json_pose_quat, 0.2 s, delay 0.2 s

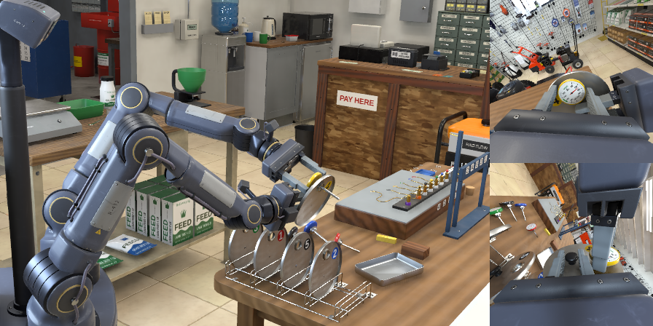R 645 -5 244, 83 54 -10, 26 -23 94, 25. L 660 -14 302, 60 -71 -36, -78 -45 -43, 57. Camera 157 -1431 793, 22 93 -29, 98 -22 3
{"right": {"position": [0.645, -0.005, 0.244], "rotation": [0.216, 0.459, 0.584, 0.634], "gripper": 0.025}, "left": {"position": [0.660, -0.014, 0.302], "rotation": [0.111, 0.643, -0.514, 0.557], "gripper": 0.057}}

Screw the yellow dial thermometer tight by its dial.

{"right": {"rotation": [0.217, 0.458, 0.584, 0.634], "gripper": 0.001}, "left": {"position": [0.659, -0.014, 0.301], "rotation": [0.274, 0.770, -0.291, 0.498]}}
